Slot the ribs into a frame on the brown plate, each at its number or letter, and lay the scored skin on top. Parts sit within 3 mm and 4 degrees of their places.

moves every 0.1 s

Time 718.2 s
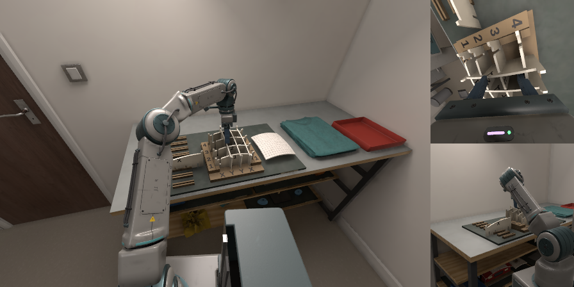C539 R516620406506598481499519598067e463565345 E407539

R500509500
R500510500
R501508500
R501504500
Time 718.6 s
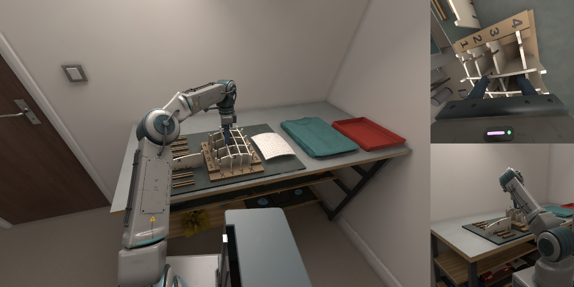C539 R516621407506598480498520598066e463565345 E407539

R501496500
R501487500
R500481500
R500483500
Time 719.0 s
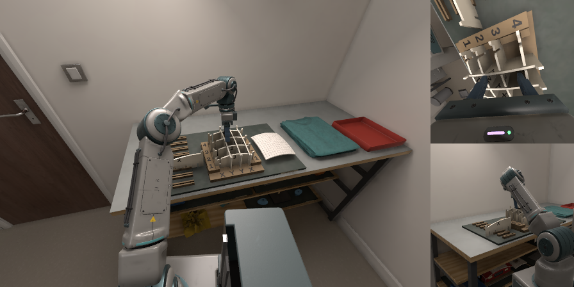C539 R516617406506598481499519598066e464564344 E407539

R500490500
hold
hold
hold
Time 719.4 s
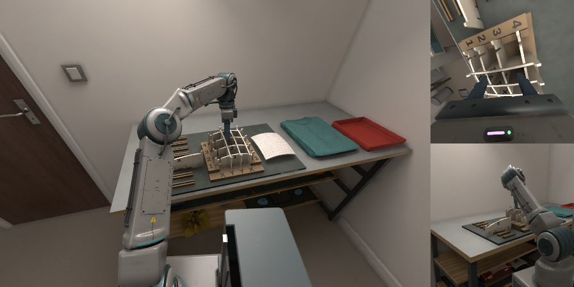C539 R516615406506598481499519598066e465563344 E407539

R500494499500500500460e499502501
R499487499500500500460e499500499
R493478496501498498463
R485473492503497496500
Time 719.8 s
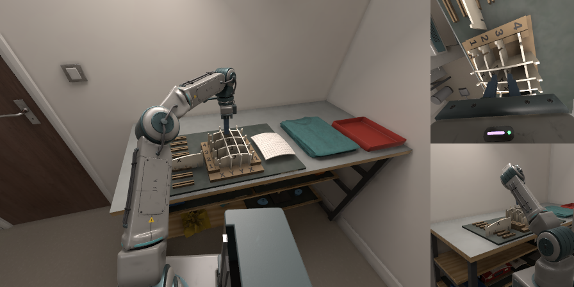C539 R514608405507598482497518598022e463562343 E407539

R470479484505494493500
R459489478507492490500
R453496474508491488500
R453498473508491488500
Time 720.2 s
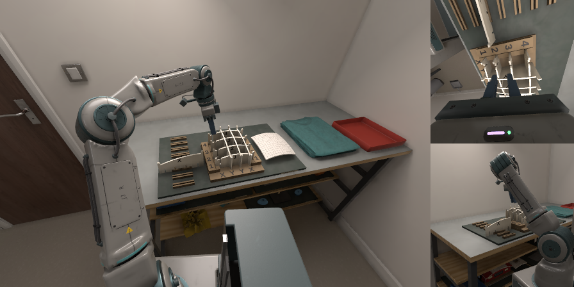C539 R498604396522597494489509599022e444549326 E407539

R455501473508491488500
R456506475507491488500e456484445
R461518478506493490500
R468530484505494492500
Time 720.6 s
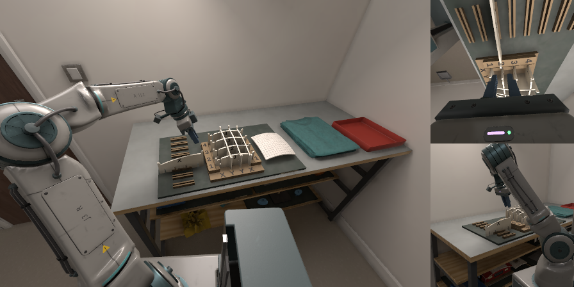C539 R481609386537593507478501598022e426541304 E407539

R480540490503496495500
R489544495501498497500
R496543499
R499538500
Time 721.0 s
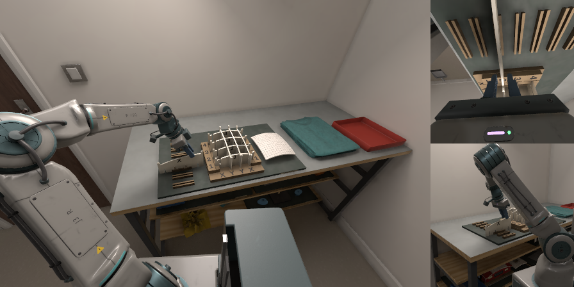C539 R477626384540591510475500597022e418545302 E407539

R500527499
R500518499
R499508500
R500503500
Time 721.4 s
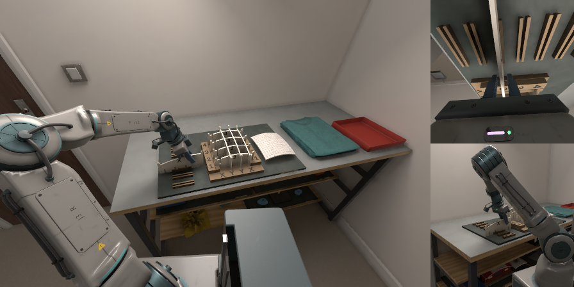C539 R477633384540591510475500597022e417547304 E407539

hold
hold
R500500500500500500478
hold
hold
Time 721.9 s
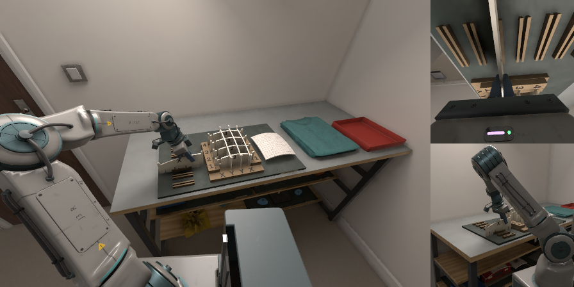C539 R477633384540591510475500597004e417547305 E407539

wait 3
R500499500
R500494500
R500487500
R500475500
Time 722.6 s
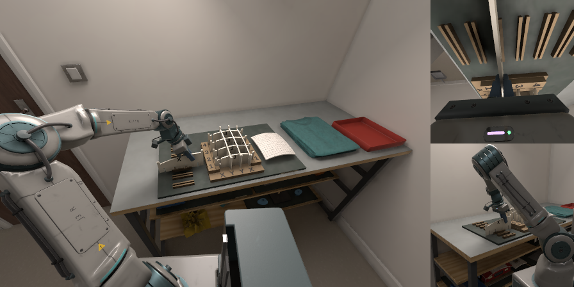C539 R477630384540591510475500597004e417547304 E407539

R500464500
R502454502500497500500
R504449505500493500500
R507456508500487500500
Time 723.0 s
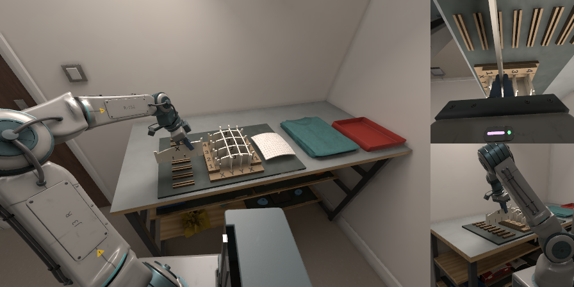C539 R478613385539591512471500596004e422541298 E407539

R510467511500483500500
R511480512500481500500
R511487513500481500500
R510493512500480500500
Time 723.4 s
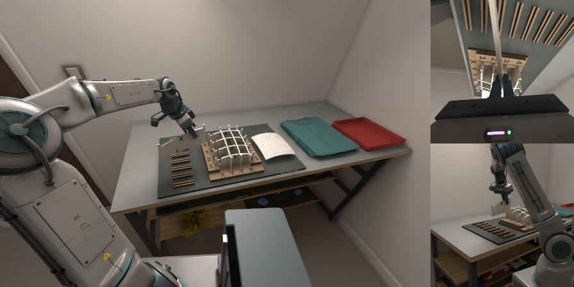C539 R482603390535591521448500585004e432535295 E407539

R510495513501480500500
R510497512501481500500
R510498512500481500500
R509498512500481500500
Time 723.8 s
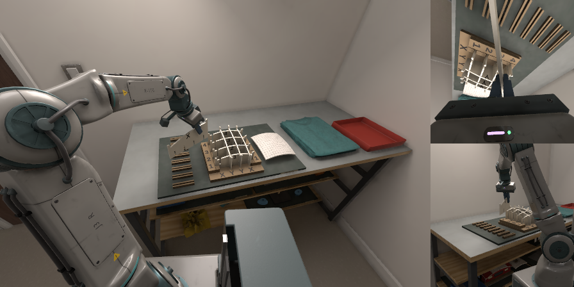C539 R486601395528591530426500567004e442531295 E407539

R510498512500480500500
R510498512500480500500
R510498512500481500500
R509498512500481500500
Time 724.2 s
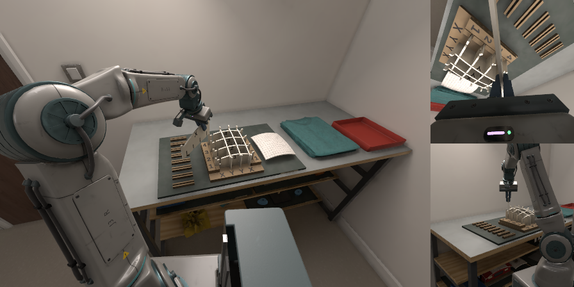C539 R490601400519591536410500544004e450530297 E407539

R509498511500481500500
R509499511500480500500
R509499511501480500500
R509499511500480500500
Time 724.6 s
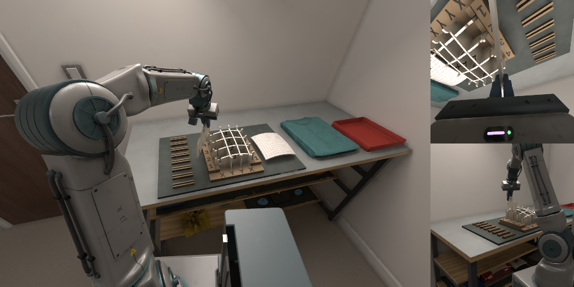C539 R494600405508591540402501518004e456530301 E407539

R509498510500481500500
R510498511500481500500
R510499510500481500500
R509503509500482500500
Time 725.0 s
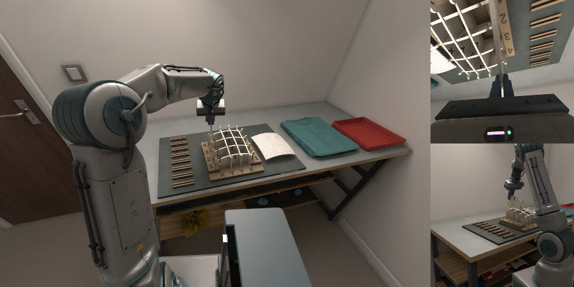C539 R497599409498591541400501494004e461532307 E407539

R507507508500485500500
R504511504500491500500
R502512502500496500500
R500509500
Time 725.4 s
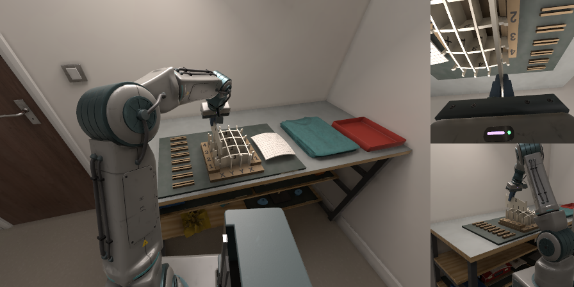C539 R500603411491591540403501476004e464534311 E407539

R500503500500499500500
hold
hold
R500504500
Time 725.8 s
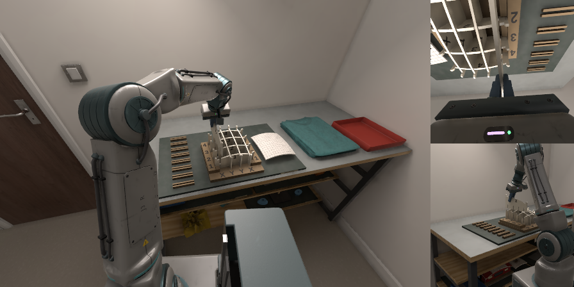C539 R500604411490591540403500475004e465535312 E407539

R500507500
R500510500
R500511500
R500514500
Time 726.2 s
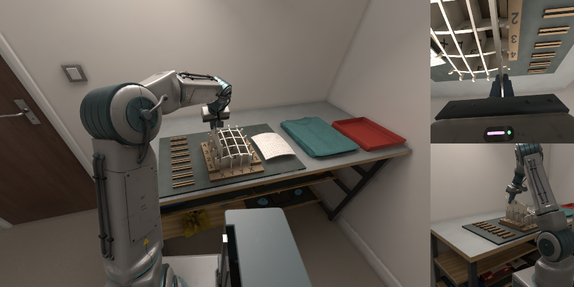C539 R500608411490591539403501475004e465535312 E407539

R500518500501500500500
R500522499
R500526499501500501500
R500524500
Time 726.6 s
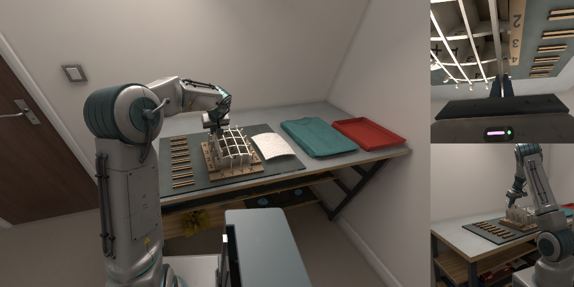C539 R500615411490591541403501475004e465536314 E407539

R500519500
R500516500
R500515500501500500500
R500514500
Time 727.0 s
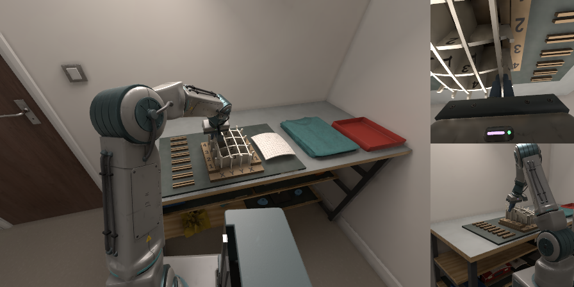C539 R500622411489590541403500475004e466537316 E407539

R500513500
R500514500
R500513501
R500511501
